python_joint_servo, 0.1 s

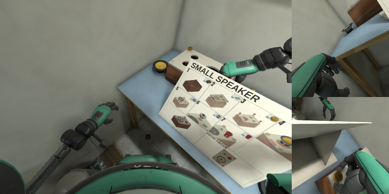R joints 92 86 -95 105 120 -62 -64, 426 -338 152, 0 -1 -100, 30 95 -1, 16, tips 11 24 124, 19 66 126, 7 45 70, -10 42 62, -22 41 56. L joints -32 33 -7 128 14 -22 7, 369 166 -6, 39 -15 -91, -84 35 -41, 46, tips 15 -17 124, 21 -77 125, 4 -77 125, -13 -77 121, -27 -79 109. Torso joints 263. Base. Head 0 50. Camera 122 -10 527, 56 1 -83, 0 -100 -1
right.servo_j([1.610, 1.497, -1.655, 1.828, 2.090, -1.084, -1.114])
right.gripper.move(0.016)
right.move_thumb(0.011, 0.024, 0.124)
right.move_index(0.019, 0.066, 0.126)
right.move_middle(0.007, 0.045, 0.070)
right.move_ring(-0.010, 0.042, 0.062)
right.move_little(-0.022, 0.041, 0.056)
left.servo_j([-0.551, 0.578, -0.124, 2.231, 0.251, -0.386, 0.124])
left.gripper.move(0.046)
left.move_thumb(0.015, -0.017, 0.124)
left.move_index(0.021, -0.077, 0.125)
left.move_middle(0.004, -0.077, 0.125)
left.move_ring(-0.013, -0.077, 0.121)
left.move_little(-0.027, -0.079, 0.109)
torso.move(0.263)
base.move(0.000, 0.000, 0.000)
head.move(-0.002, 0.872)

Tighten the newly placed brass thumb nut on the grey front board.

right.gripper.move(0.007)
right.move_thumb(-0.001, 0.031, 0.124)
right.move_index(0.030, 0.059, 0.126)
right.move_middle(0.007, 0.045, 0.069)
right.move_little(-0.021, 0.041, 0.055)
left.move_index(0.021, -0.078, 0.126)
left.move_middle(0.004, -0.078, 0.125)
left.move_little(-0.028, -0.079, 0.109)
